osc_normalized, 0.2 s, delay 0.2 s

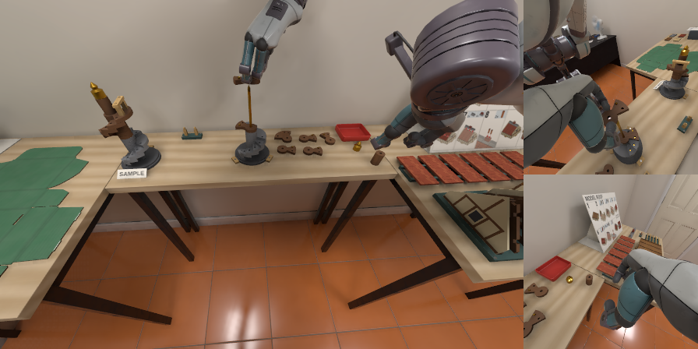R 578 -341 164, 31 6 -95, 12 -99 -2, 27, tips 24 25 133, 25 91 135, 9 55 93. L 753 -14 255, 11 26 -96, 91 -41 0, 17, tips 24 -32 133, 26 -83 135, 9 -55 79. Base. Camera 256 -5 431, 68 -4 -73, -6 -100 0

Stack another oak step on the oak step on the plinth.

[0.000, 0.000, 0.000, 0.000, 0.000, 0.000, 0.54, 0.000, 0.000, 0.000, 0.000, 0.000, 0.000, 0.000, 0.000, 0.000, 0.007, 0.013, -0.017, 0.001, -0.002, -0.017, 0.97, -0.001, 0.015, 0.004, -0.003, -0.016, 0.009, 0.000, -0.006, 0.001, 0.000, 0.000, 0.000]
